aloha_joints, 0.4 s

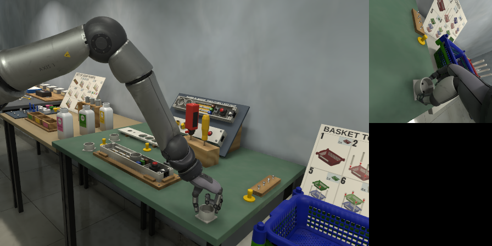R joints 129 39 -16 93 -131 -17 133, 473 -478 25, 0 0 -100, 66 -75 0, 25, tips 13 12 104, 12 62 105, 6 37 56, -9 34 50. Torso joints 763. Base. Camera -62 -843 433, 73 63 -26, 67 -74 5
[2.247, 0.677, -0.277, 1.622, -2.286, -0.291, 2.321, 0.31, 0.013, 0.012, 0.104, 0.012, 0.062, 0.105, 0.006, 0.037, 0.056, -0.009, 0.034, 0.050, 0.763, 0.000, 0.000, 0.000]

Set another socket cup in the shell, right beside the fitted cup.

[2.384, 0.624, -0.315, 1.702, -2.055, -0.297, 2.097, 0.13, 0.014, 0.026, 0.103, 0.014, 0.049, 0.103, 0.006, 0.037, 0.053, -0.009, 0.035, 0.048, 0.764, 0.000, 0.000, 0.000]
